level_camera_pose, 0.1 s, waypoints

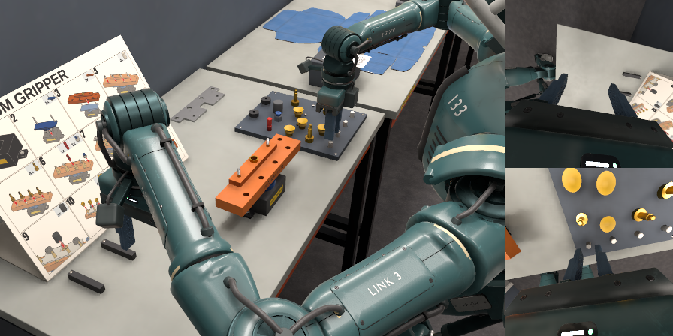R 180 655 1016, 0 100 0, 46 0 89, 23. L -136 527 518, -2 100 -1, -88 -1 48, 76. Base. Camera 699, 0 60 80, 100 0 0
R545664504500600500546500589023 L466632380498600499412499548076 B500500500

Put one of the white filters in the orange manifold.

R545670504500600500546500589023 L466632380498600500412499548076
